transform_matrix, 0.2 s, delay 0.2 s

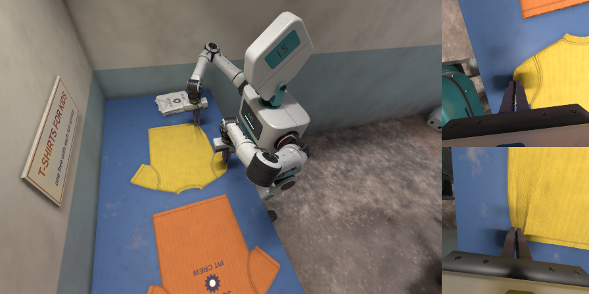R 339 -256 18, -6 1 -100, 100 -7 -6, 6. L 276 66 32, -3 0 -100, 100 -7 -3, 5. Base. Camera 564 619 858, -27 -60 -76, -94 33 8
right matrix: 0.070 0.996 -0.057 0.339 0.998 -0.070 0.006 -0.256 0.002 -0.057 -0.998 0.018; gripper: 0.006
left matrix: 0.066 0.997 -0.028 0.276 0.998 -0.066 0.001 0.066 -0.001 -0.028 -1.000 0.032; gripper: 0.005
base: 0.000 0.000 0.000

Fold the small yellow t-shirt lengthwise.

right matrix: 0.069 0.985 -0.161 0.345 0.998 -0.067 0.014 -0.257 0.002 -0.162 -0.987 0.027; gripper: 0.007
left matrix: 0.065 0.994 -0.083 0.296 0.998 -0.065 0.010 0.065 0.004 -0.083 -0.997 0.070; gripper: 0.007
